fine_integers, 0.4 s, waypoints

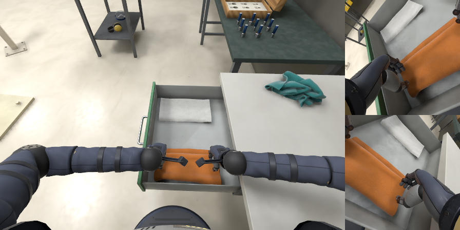R 367 -175 716, -17 -1 -99, 99 2 -17, 31, tips 15 23 124, 21 70 126, 4 70 125, -13 70 122, -27 72 109. L 376 48 716, -17 3 -99, -98 10 17, 31, tips 15 -24 124, 21 -70 125, 4 -70 125, -13 -70 121, -28 -73 109. Base. Head 0 54. Camera 123 0 1408, 59 0 -81, 0 -100 0
36663,-17510,71599,-21157,-21602,1854,3142,1481,2344,12404,2096,6993,12559,366,6978,12510,-1263,7042,12162,-2731,7230,10876,37640,4761,71552,20335,-22445,-1997,3133,1473,-2376,12404,2081,-6988,12503,404,-7030,12486,-1280,-7030,12133,-2750,-7258,10914,0,0,0,-2,9420

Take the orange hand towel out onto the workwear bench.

38828,-18345,71924,-21249,-21664,2050,3134,1461,2372,12410,2100,7003,12574,363,6968,12513,-1208,6968,12195,-2723,7238,10873,39752,4789,71909,20510,-22484,-2206,3143,1459,-2392,12403,2072,-7035,12483,408,-7023,12489,-1278,-7038,12129,-2744,-7265,10911,0,0,4,-2,9400
